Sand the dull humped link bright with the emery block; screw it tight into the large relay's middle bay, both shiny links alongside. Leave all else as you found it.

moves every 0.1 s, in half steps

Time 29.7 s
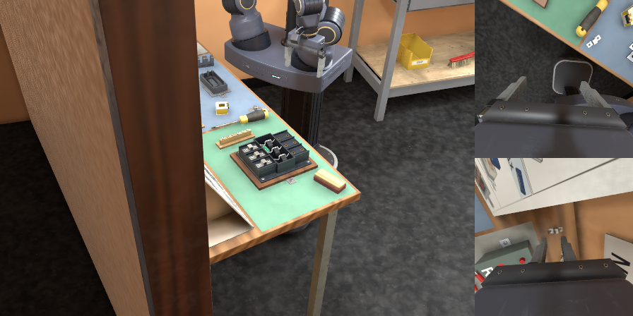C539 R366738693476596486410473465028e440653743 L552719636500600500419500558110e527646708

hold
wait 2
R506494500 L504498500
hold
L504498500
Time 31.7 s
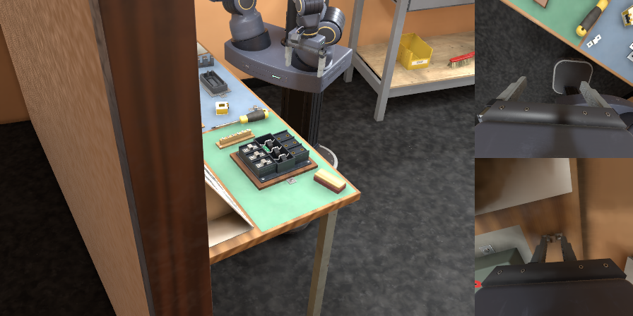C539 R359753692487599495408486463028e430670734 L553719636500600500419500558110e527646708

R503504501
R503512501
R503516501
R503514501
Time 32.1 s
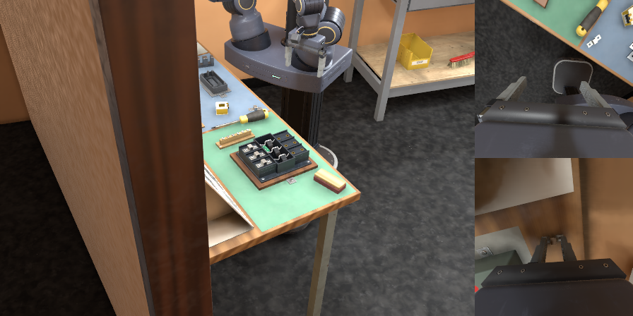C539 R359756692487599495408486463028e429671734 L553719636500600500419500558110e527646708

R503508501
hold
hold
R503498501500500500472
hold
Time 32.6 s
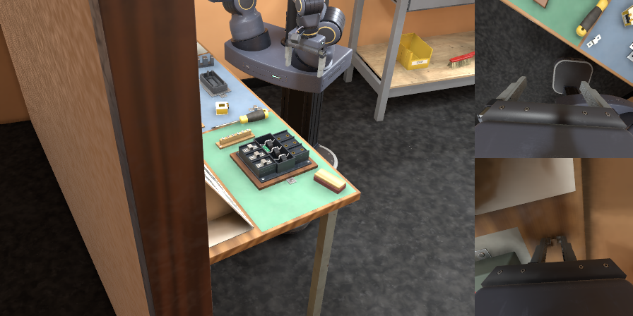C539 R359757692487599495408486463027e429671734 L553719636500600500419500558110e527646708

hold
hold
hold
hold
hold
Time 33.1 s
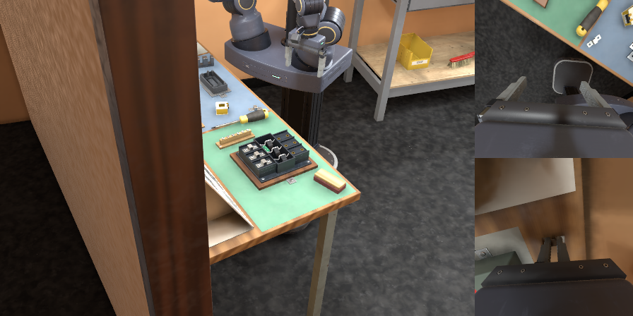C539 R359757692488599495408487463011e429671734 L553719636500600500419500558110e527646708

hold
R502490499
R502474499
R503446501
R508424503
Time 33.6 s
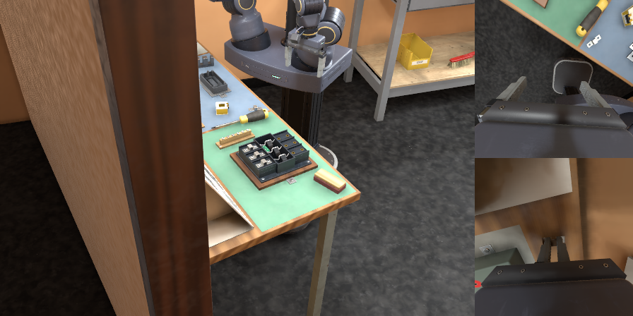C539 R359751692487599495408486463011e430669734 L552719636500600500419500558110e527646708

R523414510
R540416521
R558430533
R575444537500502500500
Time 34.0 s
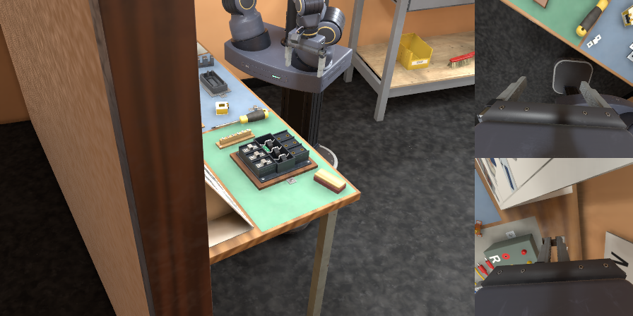C539 R367734696487599494408486463011e438655741 L553719636500600500419500558110e527646708

R587460535499512498500
R593468530500522494500
R593478523500528494500
R590484516500532494500
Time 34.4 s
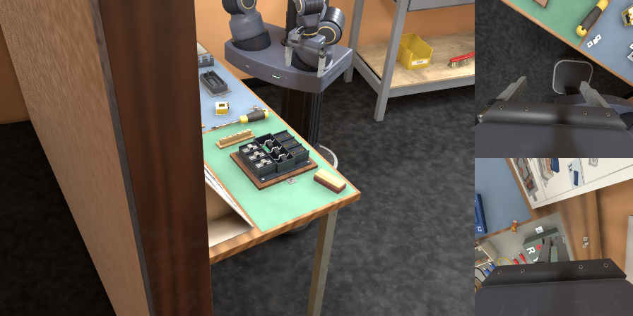C539 R386727703488599495404488476011e451642750 L553719636500600500419500558110e527646708

R589488514500534494500
R584488512499534492500
R578490512499534492500
R575490511500534494500
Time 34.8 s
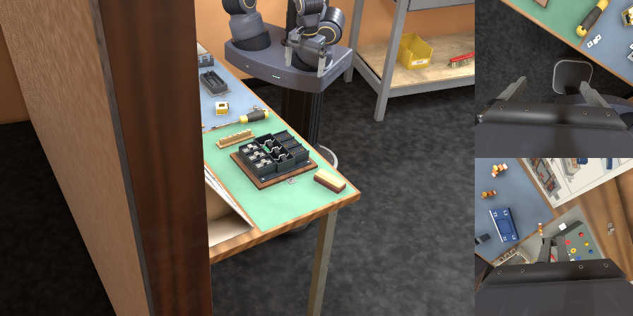C539 R404725705492600497400492502011e461636757 L553719636500600500419500558110e527646708

R575490511500534496500
R575488511500532496500
R578488512500534494500
R578490512500534494500
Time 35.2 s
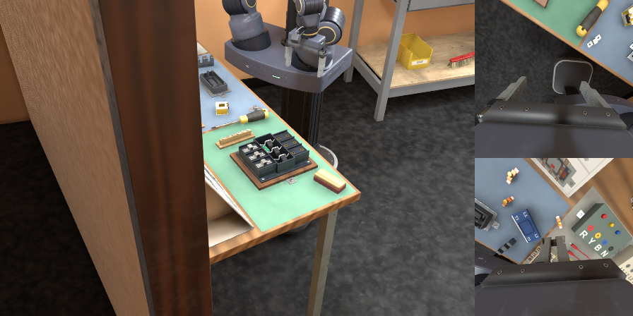C539 R420723708495600498404496528011e468632765 L553719636500600500419500558110e527646708

R582490513500534494500
R589488512502534495500
R584488512502530495500
R577488510500524496500
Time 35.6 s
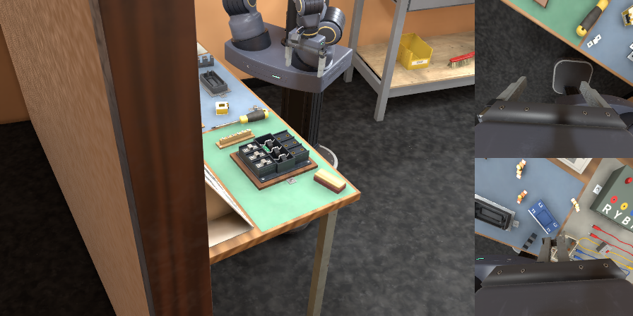C539 R438721710498600500414499551011e474631774 L553719636500600500419500558110e527646708

R559492509501516497500
R537494507501510497500
R517496504
hold
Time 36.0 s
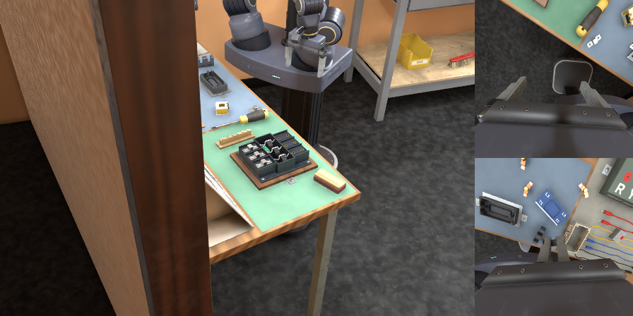C539 R447720712500600500419500558011e476632778 L553719636500600500419500558110e527646708

hold
hold
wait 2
B501504498
B502511495
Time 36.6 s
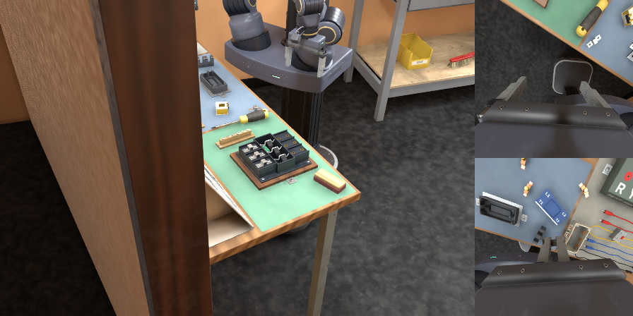C539 R447720712500600500419500558011e477632778 L552719636500600500419500558110e527646708

B503520491
B505527488
B507535484
B508541481
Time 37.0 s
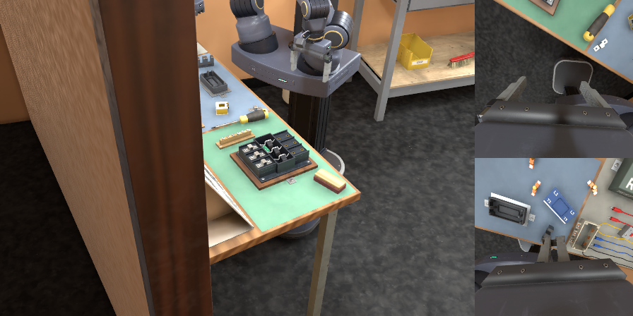C539 R454720707500600500421500561011e486632772 L557719627500600500421500561110e534646700

B509547478
B510552475
B511558473
B512562471
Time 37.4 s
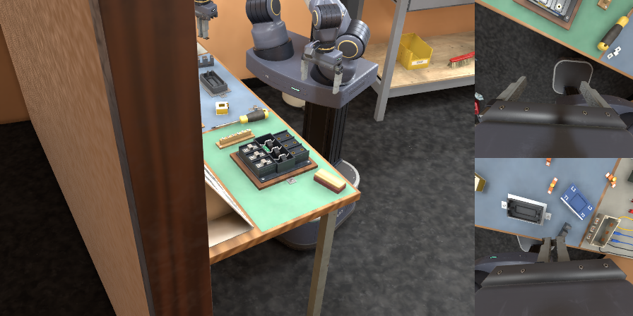C539 R468720697500600500426500567011e504632759 L564719610500600500426500567110e547646684

B513564470
B514566469
B514567468
B514569467
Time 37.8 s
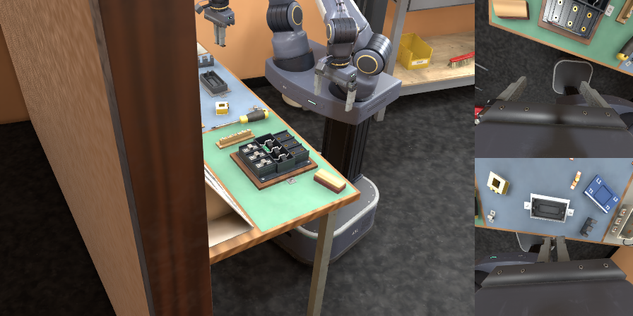C539 R484720683500600500432500574011e526632741 L571719587500600500433500574110e561646662

B513567469
B513566469
B513564470
B512559472
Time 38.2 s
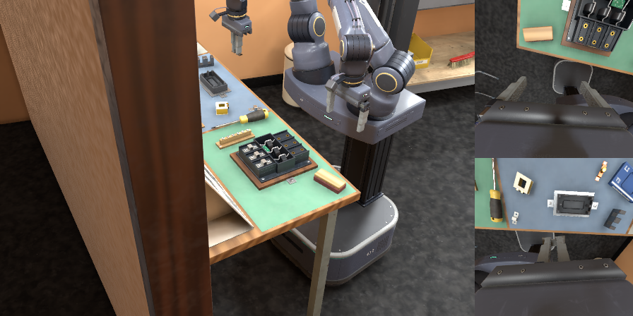C539 R498719667500600500440500580011e546632721 L576719563500600500440500580110e573646640

R501500502 B511556474
B510550477
B509546479
B507539482
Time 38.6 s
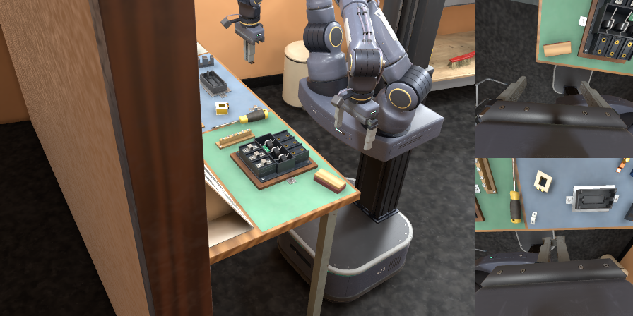C539 R508720653500600500446500584011e560632705 L578719544500600500446500584110e581646621

B506532485
B504524488
B503516492
B502508496
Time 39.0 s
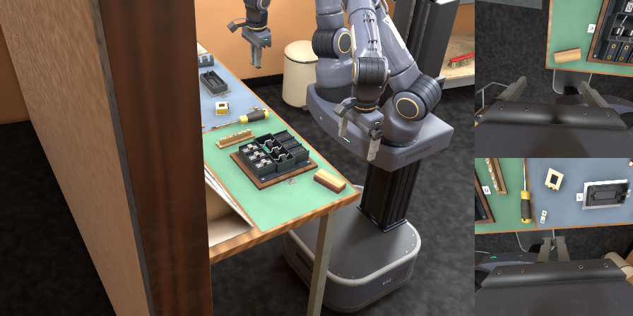C539 R513720647500600500449500586011e567632696 L579719535500600500449500586110e585646612

hold
hold
hold
hold
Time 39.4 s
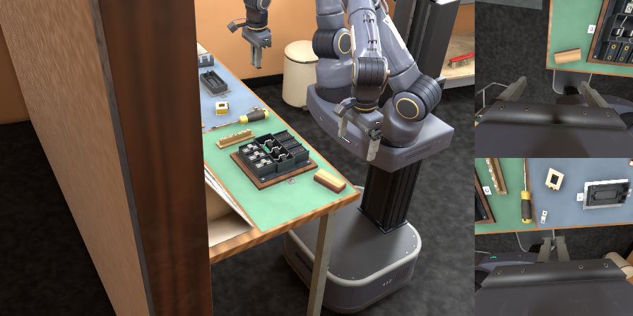C539 R513720647500600500449500586011e567632696 L579719535500600500449500586110e585646611

hold
hold
L503494501
L503490503499498503500e515492505
L505484502498496505500e528484506
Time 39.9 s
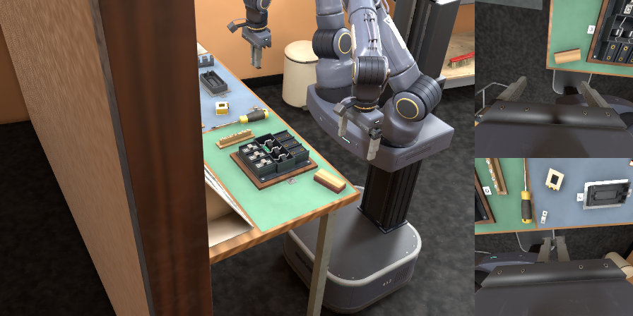C539 R513720647500600500449500586011e567632695 L579718535499600500449500586110e586646612

L508478503496496506500e535480508
L509474505496496506500e545478510
L509472505497494508500e554474507
L510468505497492508500e564472505
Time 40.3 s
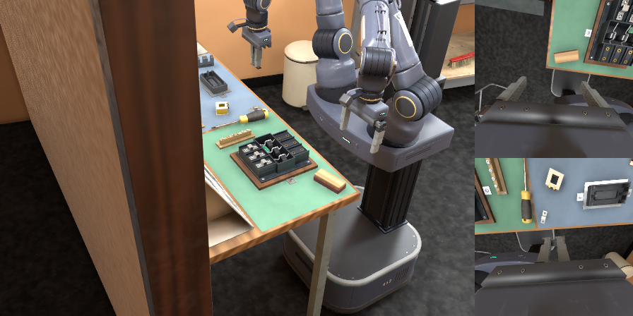C539 R513720647500600500449500586011e567632696 L580713536494600497446500584110e596641614

L514468503497490510500e572470502
L516468502498490512500e578470497
L516472502500490511500e586470490
L518476502502490510500e590474482
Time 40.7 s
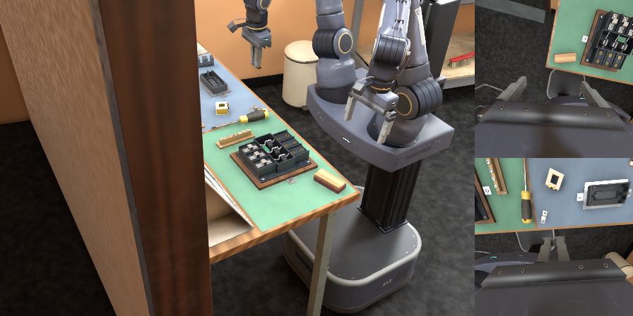C539 R513720647500600500449500586011e567631695 L583706537487599495440496580110e614634613

L518482497502490510500e590478473
L517488493504488511500e594478461
L512496493507488508500e588482450
L510504492509490505500e583488439
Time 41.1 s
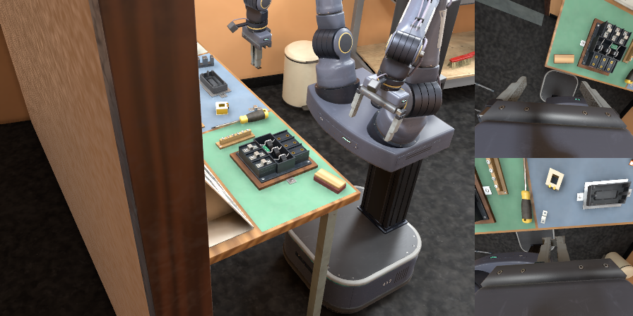C539 R513720647500600500449500586011e567631695 L586703536480598497433489574110e634629605

L505512490509492505500e576492431
L500520489510492503500e565496425
L494528490508492499500e552500419
L486534493507494497500e541504413
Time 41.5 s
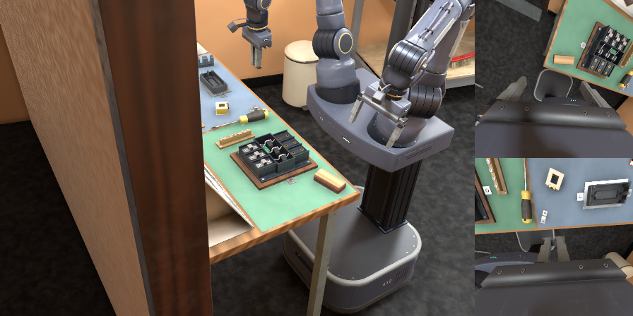C539 R513720647500600500449500586011e567632696 L586708533478598502429482568110e648628588

L481538497509496494500e525504415
L477542501508496493500e510506412
L475544501505498491500e498508419
L472546507503500492500e486510426
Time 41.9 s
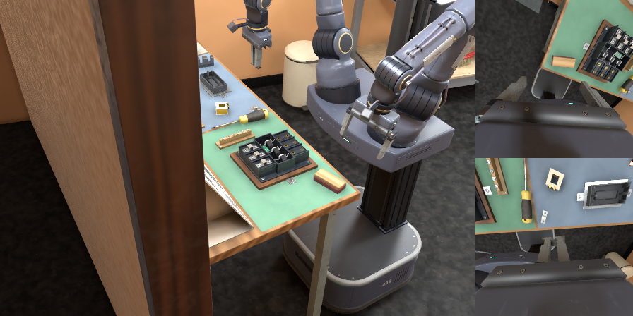C539 R513720647500600500449500586011e567632696 L581717533483598507426482565110e651630569

L469546510501500491500e475510432
L470544512498502490500
L471540514496502491500
L474538517496502491500e460508458
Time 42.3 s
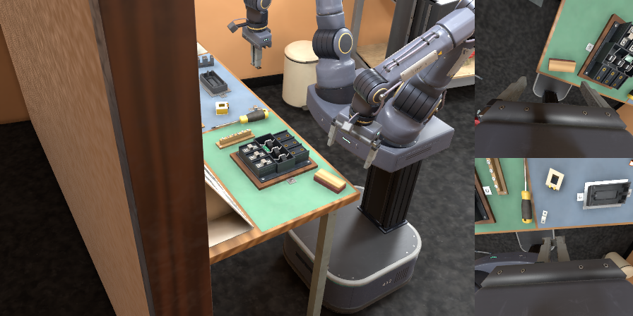C539 R513720647500600500449500586011e567632696 L574727535491599507426488566110e644632555

L476536516494504491500e457506467
L478532515494504491500e458504476
L482526514495502493500e463504482
L484522513494502496500e467504487
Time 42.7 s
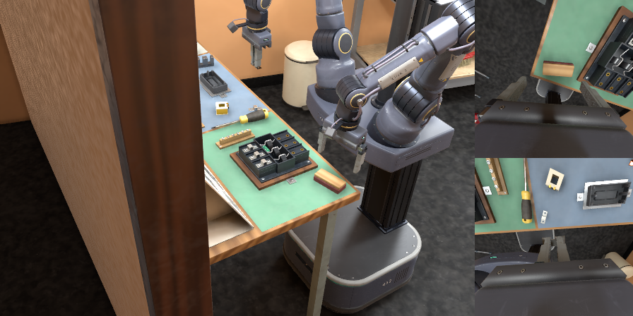C539 R513720647500600500449500586011e567632696 L569735538498600504427496568110e634633549

L487518511494502496500e473502491
L491514510497502497500e479502495
L494508507497502499500
hold
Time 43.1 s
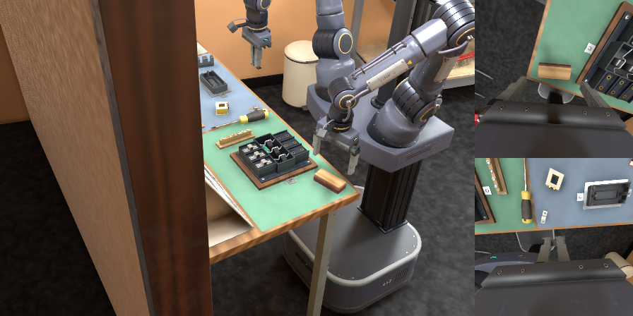C539 R513720647500600500449500586011e567632696 L566738540500600500428500569110e629634548

L501500502
hold
hold
L503498501
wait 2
L501498504
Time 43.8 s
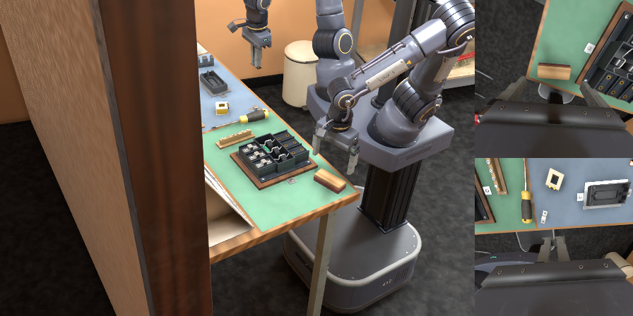C539 R513720647500600500449500586011e567632696 L566738540500600500428500569110e629634548

hold
hold
L503500501
L503510501
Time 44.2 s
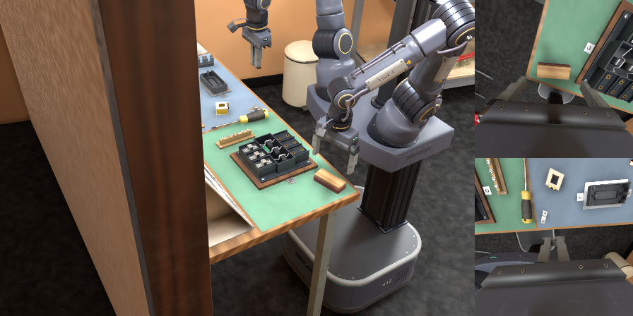C539 R513720647500600500449500586011e567632696 L566738541500600500428500569110e629634548

L503522501500500500494
L502538499
L500548500
L501542502
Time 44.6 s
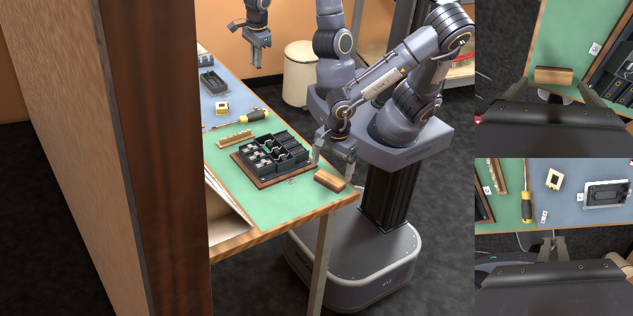C539 R513720647500600500449500586011e567632696 L566747540500600500428500569104e624636545

L503528501
L503512501
hold
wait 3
L500500500
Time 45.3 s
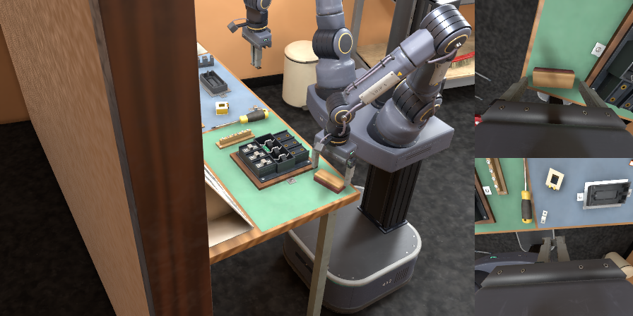C539 R513720647500600500449500586011e567632696 L566750541500600500428500569104e622637544

hold
hold
hold
L502506499
L502516499
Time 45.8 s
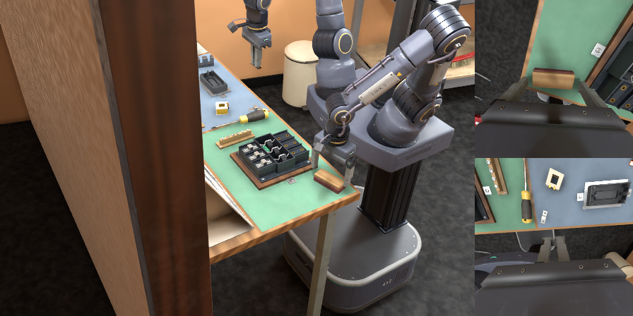C539 R513720647500600500449500586011e567632696 L566751540500600500428500569104e621637543

L503524501
L501526502
L501522502
L503518501
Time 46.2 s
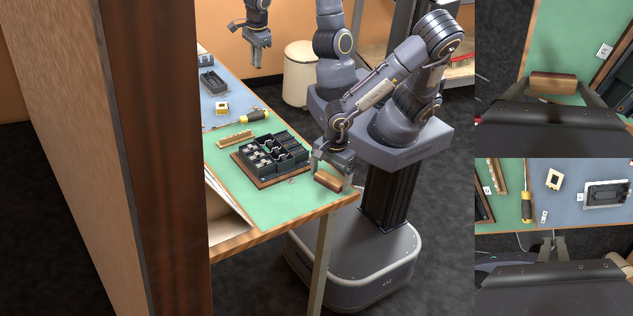C539 R513720647500600500449500586011e567632696 L565756540500600500428500569104e617639541

L503510501
hold
hold
L502498499498500501460
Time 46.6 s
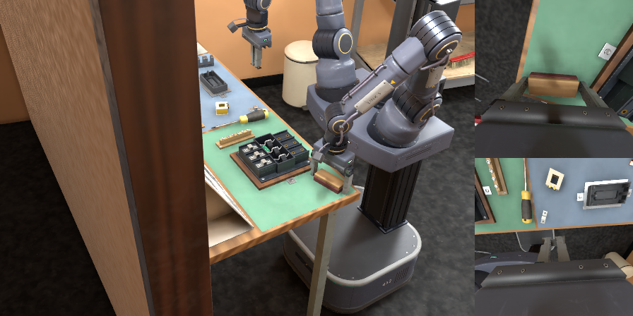C539 R513720647500600500449500586011e567632696 L566758540500600500428500569104e616639541

L502498499500500500460
L503498501500500500460
hold
L501500502500500500460
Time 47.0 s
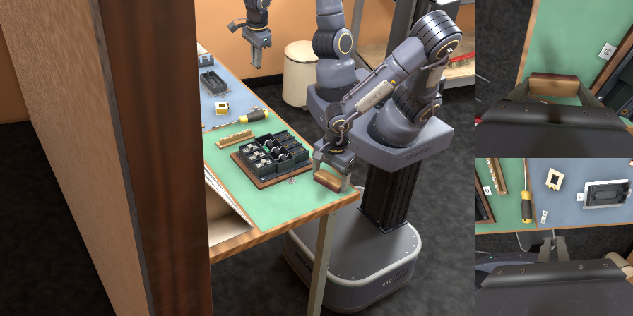C539 R513720647500600500449500586011e567632696 L566758540500600500428500569089e616639541

L501500502500500500490
L500500500500500500490
L500500500500500500490
hold
L503500501
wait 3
R505496496497500497500 L503486501
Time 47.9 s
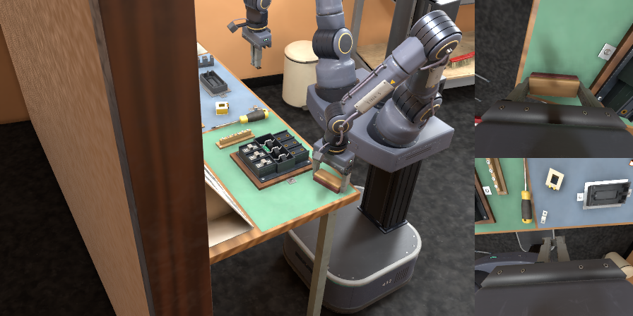C539 R513720647500600500449500586011e567632696 L566758540500600500428500569089e616639541

R510494487491500495500 L503470501
R514492475484500491500 L498446501504500505500
R517490467479500489500 L499430503510502509500
R520486464474500484500 L497426508519504514500
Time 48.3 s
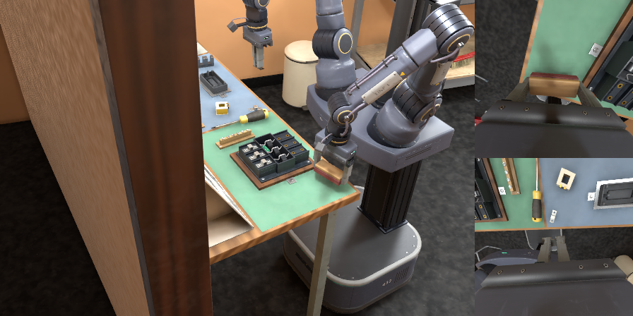C539 R516718642507599489450512585011e567632696 L565747541497600503428495570089e625636544

R521486461469500482500 L494432513524504518500
R521486461467500483500 L490440519528504521500
R520486464469500482500 L489448526528506523500
R519486467469500482500 L486452531528506523500
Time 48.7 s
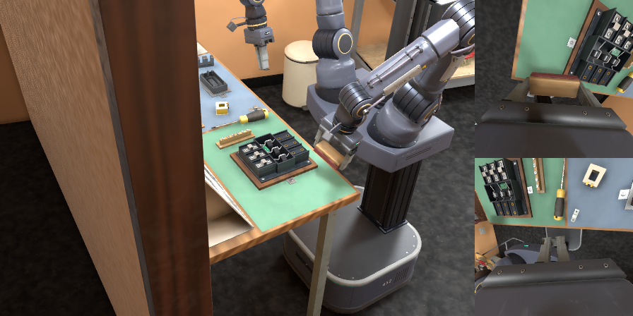C539 R520715633520592467453538580011e567632696 L563734545482596523434471569089e636634549

R517486467469500482500 L483456534528504521500
R518486469469500482500 L482462537528504521500
R518484469469500482500 L483466539528506523500
R518484469469500482500 L484470541528506523500
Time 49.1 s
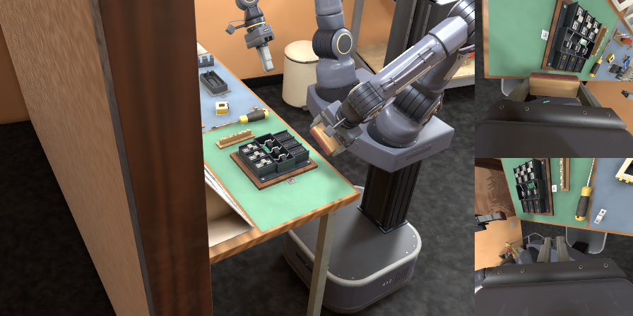C539 R524712626531579447460561568011e565632694 L559725552468584544443446562089e639633550

R518484469469500482500 L482470542530504522500
R517484472469500482500 L482472542530504521500
R515484473469500482500 L484472541528504521500
R517484472471500481500 L485472543527506524500
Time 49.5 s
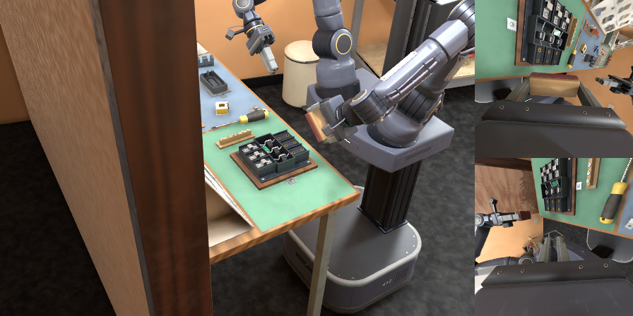C539 R527709619541559431470581551011e560632691 L555719561457566562456425550089e639634549

R516482470469500482500 L485472543528506523500
R518482469469500482500 L483472543528504521500
R519482471469500482500 L482472542528504521500
R519482471469500482500 L483470545528506523500
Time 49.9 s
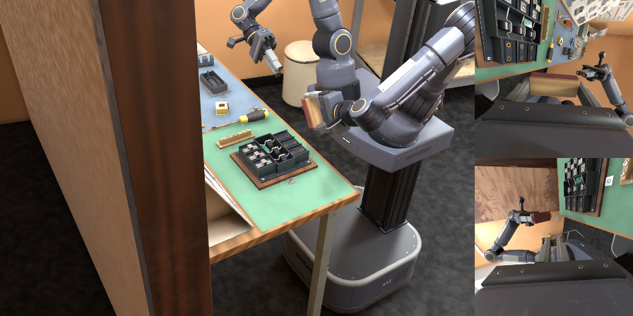C539 R530705612548535420482594531011e554633687 L551713571450544575472410534089e636636544

R518482469469500482500 L483468545528506523500
R519484467469500482500 L483468545528504521500
R522484463472500483500 L482468548528504521500
R526488457478502487500 L482468546525504520500
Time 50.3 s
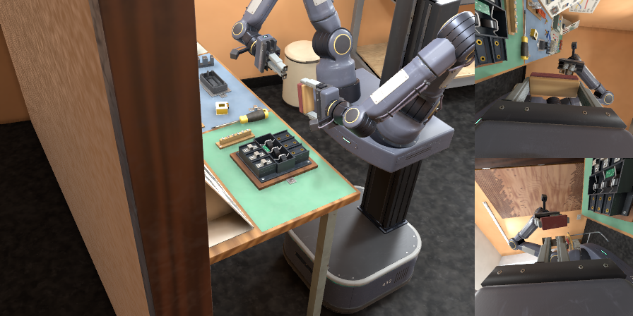C539 R534702604551510415495600508011e545635682 L546706581448518584489402514089e631639538

R530492451483502490500 L483468545524504518500
R528494457491500495500 L490476534516502513500
R525498464 L492484524510502509500
R520498475498500501500 L499490513e495510487
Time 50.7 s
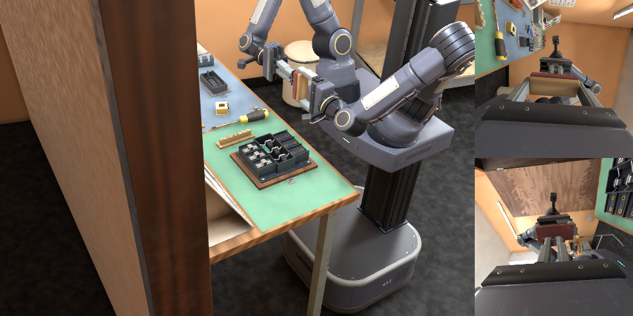C539 R540701594551501414500600501011e541636678 L543701588449501586499400501089e626643533

R516498481 L501496504503500501500e501506491
R509500490
R504500499
hold
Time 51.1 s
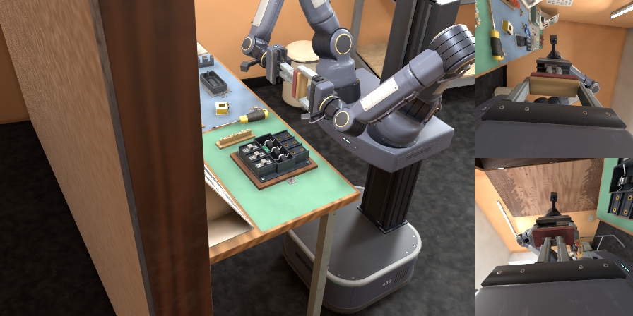C539 R542701592551500414500600500011e540637677 L543701589449500586500400500089e626643532

hold
hold
hold
R500500504
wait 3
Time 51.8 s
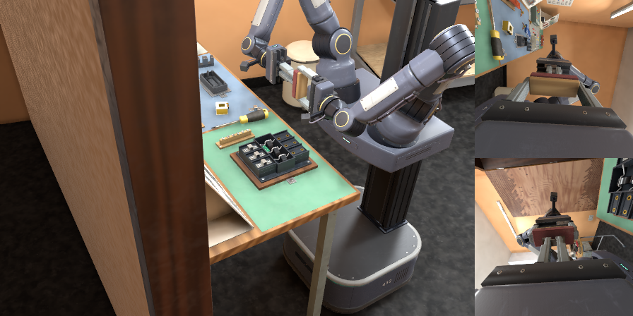C539 R541701592551500414500600500011e540637677 L543701589449500586500400500089e626643532

R502488499
R503470497
R507478495
R507510495
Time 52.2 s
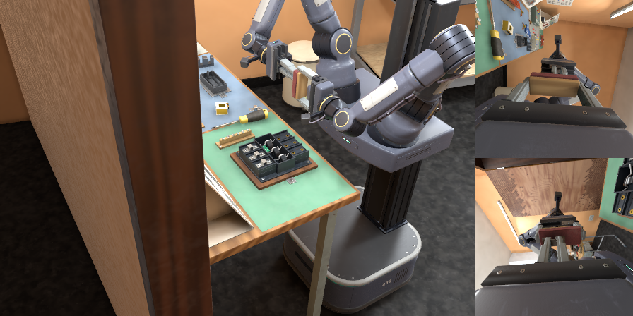C539 R542697591551500414500600500011e543635678 L543701589449500586500400500089e626643532

R504536494
R504546494
R507526495
R507486497
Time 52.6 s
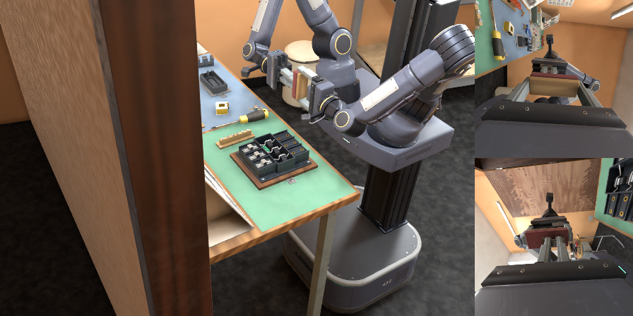C539 R542704590551500414500600500011e537638674 L543701588449501586499400500089e626643532

R507460497
R506452498
R505472496
R505508496
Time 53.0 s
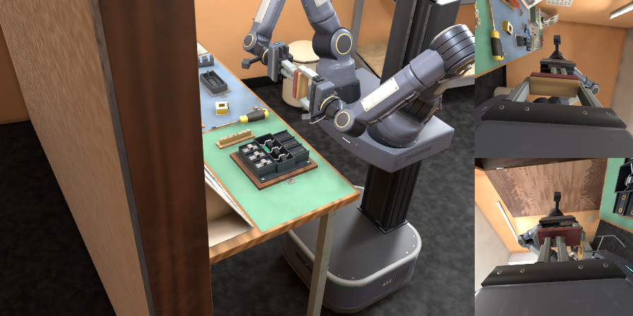C539 R543697590551501414500600500011e543635678 L543700588449499586500400499089e626643532

R505534496
R506546498
R506526498
R506488498
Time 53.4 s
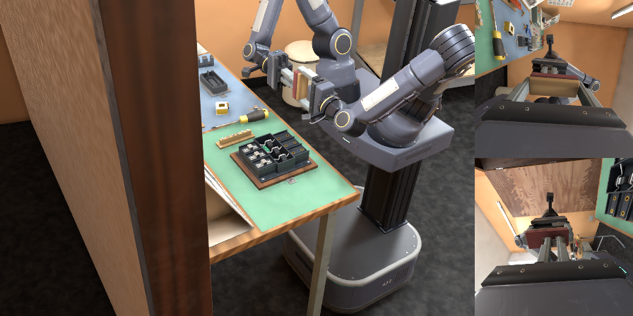C539 R543704590551499414500600500011e537638674 L543701588449501586499400500089e626643532

R506462498
R507450497
R505470496
R505508496
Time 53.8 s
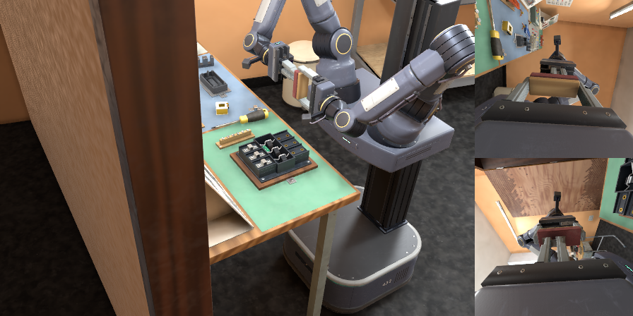C539 R543697590551501414499600501011e543635678 L543700588449499586500400499089e626643532

R503534497
R503546497 L498498507
hold
R504488499
